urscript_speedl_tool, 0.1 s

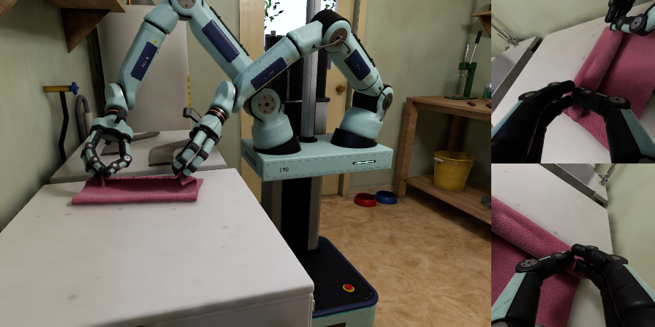R -372 274 796, 7 58 -81, -84 -40 -36, 0, tips 0 -9 175, 15 6 175, -15 11 177. L -172 274 805, -44 58 -69, -58 40 71, 0, tips 0 10 174, 15 -6 176, -15 -10 177. Camera 346, 0 31 95, 100 1 0

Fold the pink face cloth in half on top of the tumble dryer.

speedl(in_tool([-0.031, -0.021, -0.032, 0.00, 0.00, 0.00]), a=5) # right
rq_move(254) # right
set_thumb([0.000, 0.000, 0.000]) # right
set_index([0.000, 0.000, 0.000]) # right
set_middle([0.000, 0.000, 0.000]) # right
speedl(in_tool([-0.019, 0.081, -0.060, 0.00, 0.00, 0.00]), a=5) # left
rq_move(254) # left
set_thumb([0.000, 0.000, 0.000]) # left
set_index([0.000, 0.000, 0.000]) # left
set_middle([0.000, 0.000, 0.000]) # left
